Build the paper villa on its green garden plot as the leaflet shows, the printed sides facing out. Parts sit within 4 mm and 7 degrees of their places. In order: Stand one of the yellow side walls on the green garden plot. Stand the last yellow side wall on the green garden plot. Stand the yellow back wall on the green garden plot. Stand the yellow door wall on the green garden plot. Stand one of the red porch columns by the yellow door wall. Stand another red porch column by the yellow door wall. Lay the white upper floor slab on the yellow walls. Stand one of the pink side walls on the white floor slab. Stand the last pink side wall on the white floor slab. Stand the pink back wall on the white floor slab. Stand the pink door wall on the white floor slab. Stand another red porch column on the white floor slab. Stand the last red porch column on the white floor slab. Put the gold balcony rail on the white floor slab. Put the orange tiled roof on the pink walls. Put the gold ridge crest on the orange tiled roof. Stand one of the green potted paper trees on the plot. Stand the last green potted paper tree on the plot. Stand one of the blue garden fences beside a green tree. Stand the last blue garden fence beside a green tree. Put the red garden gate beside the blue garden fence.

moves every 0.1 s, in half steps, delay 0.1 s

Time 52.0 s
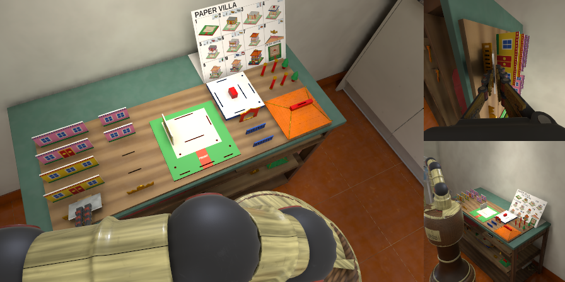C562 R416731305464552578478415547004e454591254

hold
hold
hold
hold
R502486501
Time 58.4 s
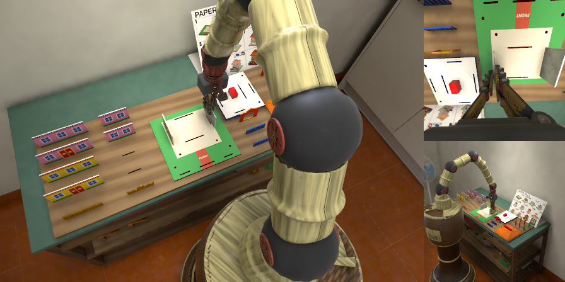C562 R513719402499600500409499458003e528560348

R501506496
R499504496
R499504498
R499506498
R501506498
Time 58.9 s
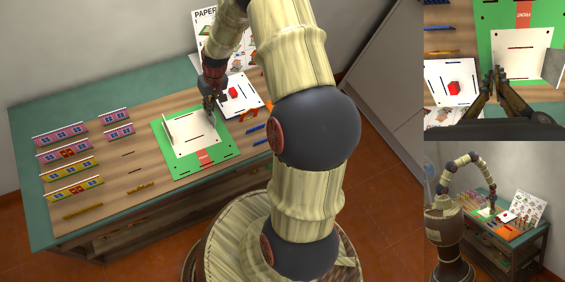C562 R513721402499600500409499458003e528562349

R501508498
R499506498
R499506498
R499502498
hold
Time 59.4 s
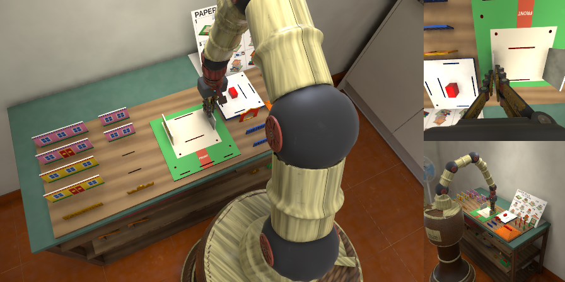C562 R513724402499600500409499458003e528564350

hold
R501498498500500500516
hold
hold
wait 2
R499496498
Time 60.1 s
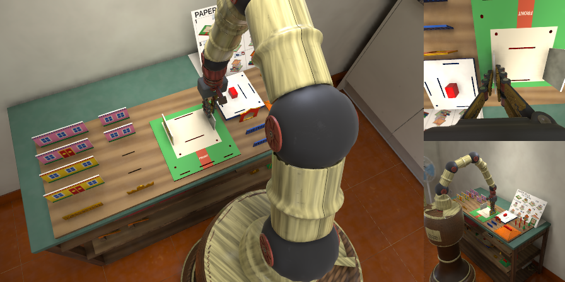C562 R513724402499600500409499458010e528564351

hold
hold
hold
hold
hold
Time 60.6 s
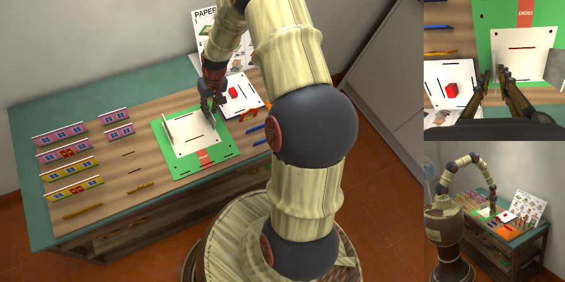C562 R513724402499600500409499458022e528564351

hold
hold
R501484496500500500506
R499470496
R495450497
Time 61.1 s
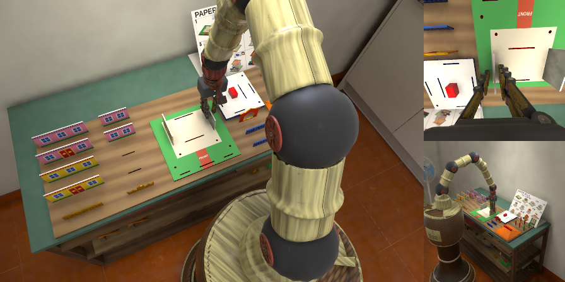C562 R513723402499600500409499458022e528563350

R489440491
R467442479500504500500
R442456465500510500500
R416476454500516500500
R402488450500522500500
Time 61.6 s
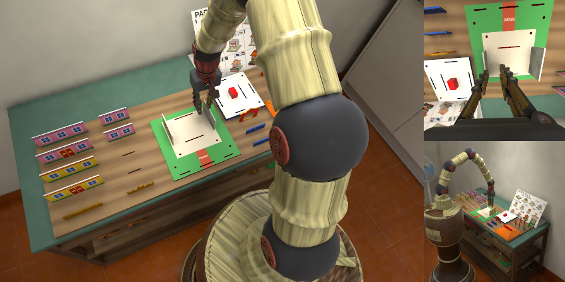C562 R505711397499600500408499462028e525555343

R399496446498530501500
R403496447498536501500
R408498450499540502500
R411498451501540502500
R413496451501540502500
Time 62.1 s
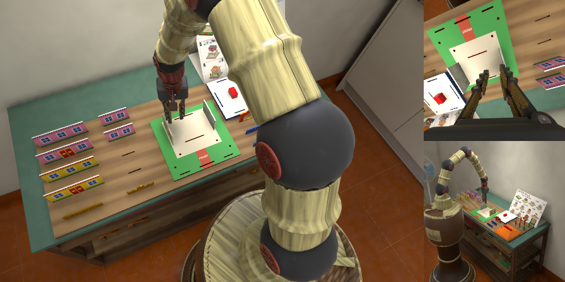C562 R480711385500600500401500489028e512553335

R411496451499540502500
R411496451499540502500
R411498453499540502500
R411498453498540501500
R411498453498540501500
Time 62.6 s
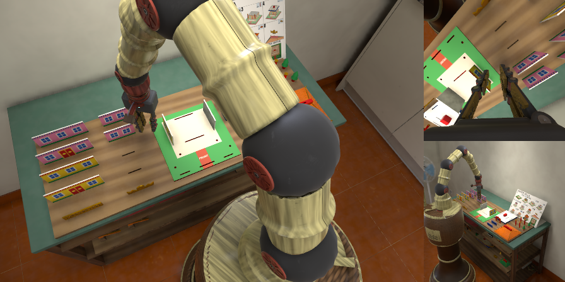C562 R458711373500600500403500524028e499554328

R411496453499540502500
R413496453501540502500
R414496455501540502500
R414496455499540502500
R412498455499540502500
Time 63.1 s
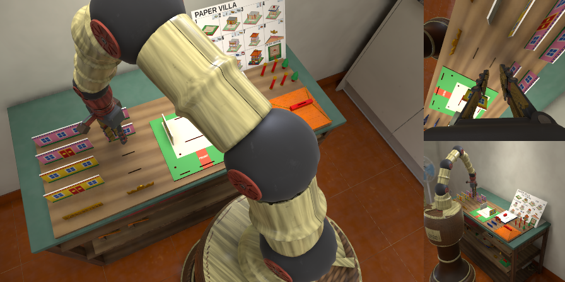C562 R435711362501600501417500556028e487558321

R412496455499540502500
R414496455499540502500
R413496453499540502500
R409496452499538502500
R404498449499534502500
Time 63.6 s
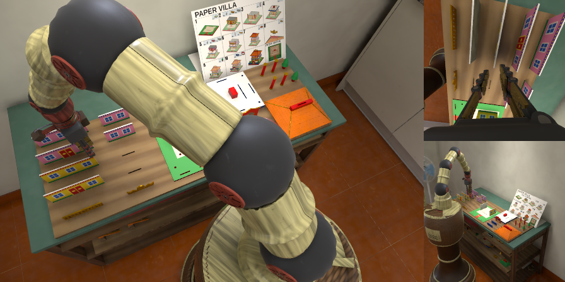C562 R412711350501600500441501581028e475563314

R404504451501526502500
R412514455501518502500
R434528465499512502500
R460544476
R483554491
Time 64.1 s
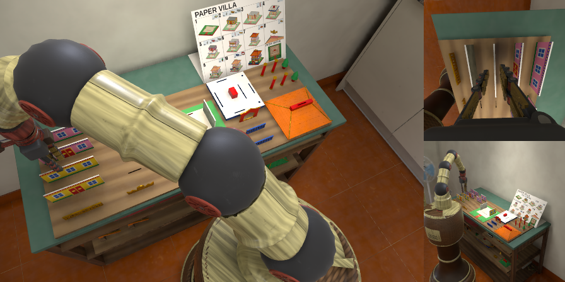C562 R392714340501600500457500590028e463573308

R497554497501500502500
R504542501
R504528499
R502512499
hold
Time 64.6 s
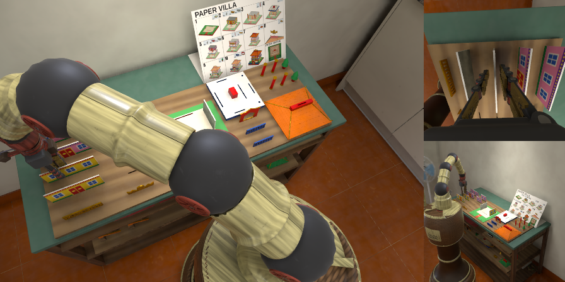C562 R389727338500600500458500591028e458582308

R504496501
hold
hold
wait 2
R505496503
hold
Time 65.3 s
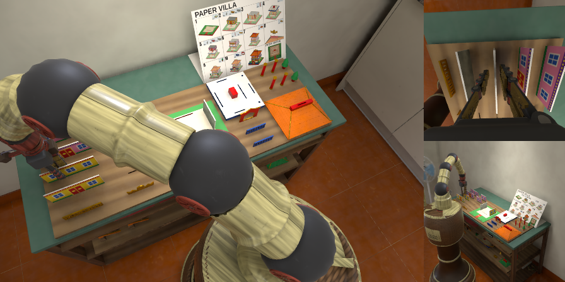C562 R389727338500600500458500591028e458582309

hold
hold
R502498501500500500472
R503500503
hold
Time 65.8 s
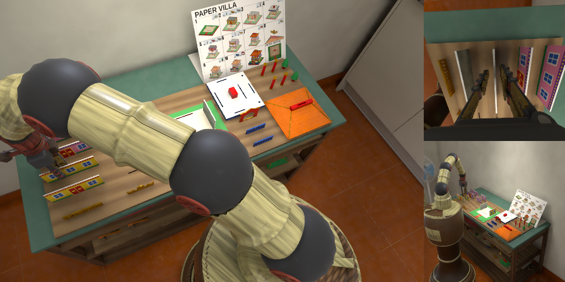C562 R390727339500600500458500591028e458582309

hold
hold
hold
hold
hold
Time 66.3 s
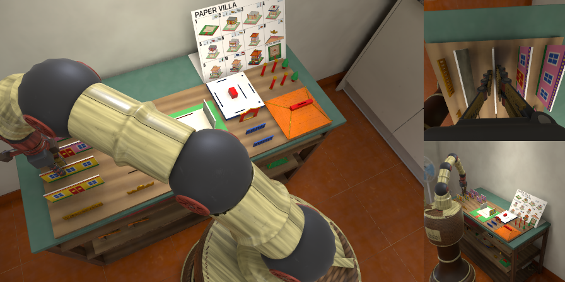C562 R390728339500600500458500591005e458583309

hold
R504484501
R504470501
R505450503500498500500
R509436503500494500500
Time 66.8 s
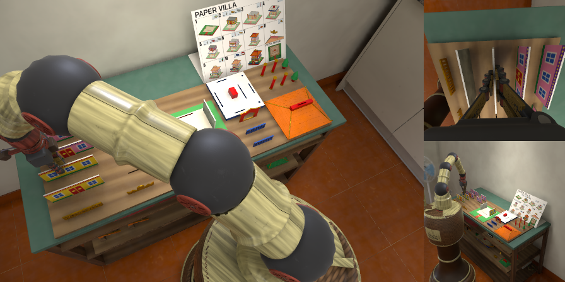C562 R390725339500600500458500591003e459581309

R520426511500488500500
R533424520500480500500
R549432533499468498500
R562444542499456498500
R570464548499444498500
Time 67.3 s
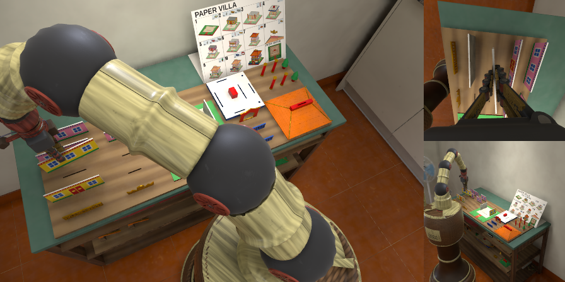C562 R397708344500600500442500581003e467568309

R575476549499436498500
R575486549499432498500
R572490547502432499500
R570492546502432499500
R572494546502430499500
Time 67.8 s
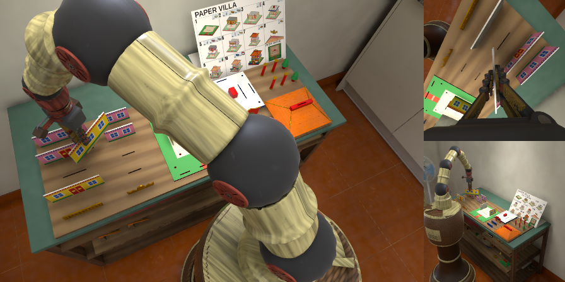C562 R415704356500600500408500538003e477560315

R572494547499430498500
R570494548500430500500
R570492548502432499500
R572492546502430499500
R572492546501430498500
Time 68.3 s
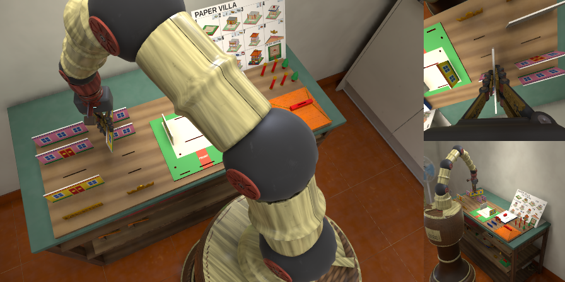C562 R432703368499600500402499479003e487556321

R572494546501430498500
R570494548502432499500
R570492548502432499500
R572492547502432499500
R572494546501430498500
